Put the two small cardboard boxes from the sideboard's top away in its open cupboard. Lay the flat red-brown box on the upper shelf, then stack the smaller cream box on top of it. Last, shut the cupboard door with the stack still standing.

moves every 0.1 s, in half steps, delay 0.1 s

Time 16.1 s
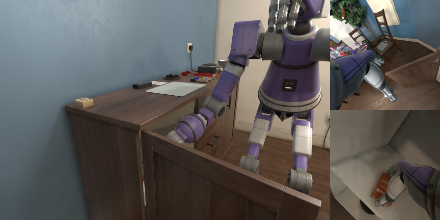C519 R479644436500600500406500533080t514499624i520594626m504594625r488594621e557574476 L563491370500600500554500584096t515512623i521394624m504394625r487393622e643466363

hold
hold
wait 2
R502500500t500511501i500494501m500497500r500498500
R502498500t500502500i500499500m500499500r500499500
R500498500t500499500i500501500m500501500r500501500
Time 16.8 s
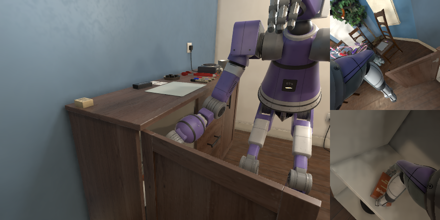C519 R479644436500600500406500533080t515499624i521594626m504594625r487594621e557574476 L563491370500600500554500584096t515512623i521394624m504394625r487393622e643466363

R500496500t500499500i500502500m500502500r500502500
Rt500499500i500502500m500503500r500503500
R500494500t500498500i500502500m500503500r500503500
R501480496t500493499i500507499m500507500r500508500
R504460485500500502500t500492499i500508499m500508500r500510500
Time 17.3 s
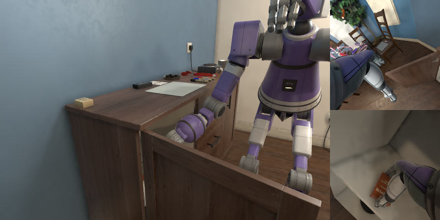C519 R479643436500600500406500533086t515496624i521597626m504597625r487597621e557574477 L563491370500600500554500584096t515512623i521394624m504394625r487393622e643466363

R515444460503502506500r500507500
R527442432505504509500
R538446408506504513500m500501500
R545454399506502515500
R547458403506502515500e501492447
